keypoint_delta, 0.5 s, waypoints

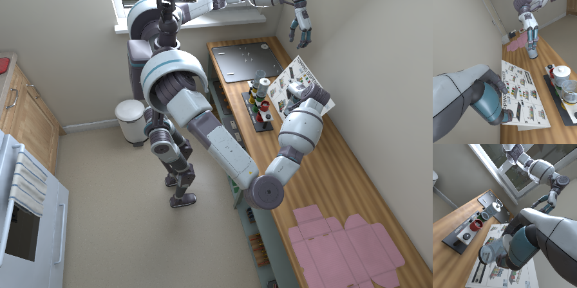R 446 870 864, 25 94 24, -26 -18 95, 51, tips 22 21 153, 29 91 155, 6 93 155. L 496 781 1234, 0 100 -1, -52 1 86, 46, tips 22 -25 153, 30 -91 155, 6 -91 154. Base. Camera 2012, 6 83 56, 100 -7 0

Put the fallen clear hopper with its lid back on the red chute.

R500500499496497515503502486t501519496i499487498m501494499 L500500499502499497497500504t500500500 B503500520
